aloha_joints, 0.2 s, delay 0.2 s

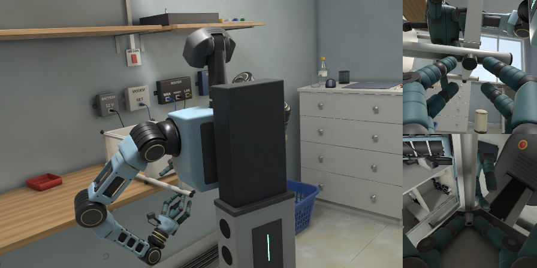R joints 112 18 -128 110 -20 43 -71, 282 51 835, -51 47 -72, 18 -75 -63, 112, tips 19 -92 115, 19 92 115, -19 11 131, -19 -14 132. L joints 29 45 -104 88 30 88 94, 255 67 789, 18 -74 65, -98 -17 8, 29, tips 19 22 130, 19 -23 131, -19 -22 131, -19 23 131. Torso joints 592. Base. Camera -944 601 1346, 86 -46 -23, -48 -87 -8
[0.500, 0.782, -1.819, 1.531, 0.520, 1.538, 1.642, 0.26, 0.019, 0.022, 0.130, 0.019, -0.023, 0.131, -0.019, -0.022, 0.131, -0.019, 0.023, 0.131, 1.952, 0.311, -2.236, 1.911, -0.350, 0.756, -1.239, 1.00, 0.019, -0.092, 0.115, 0.019, 0.092, 0.115, -0.019, 0.011, 0.131, -0.019, -0.014, 0.132, 0.592, 0.000, 0.000, 0.000]

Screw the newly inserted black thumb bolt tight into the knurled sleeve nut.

[0.497, 0.780, -1.816, 1.526, 0.517, 1.541, 1.628, 0.12, 0.019, 0.014, 0.129, 0.019, -0.011, 0.127, -0.019, -0.010, 0.127, -0.019, 0.010, 0.127, 1.953, 0.310, -2.235, 1.912, -0.349, 0.754, -1.236, 1.00, 0.019, -0.092, 0.115, 0.019, 0.092, 0.116, -0.019, -0.002, 0.126, -0.019, -0.009, 0.129, 0.592, 0.000, 0.000, 0.000]
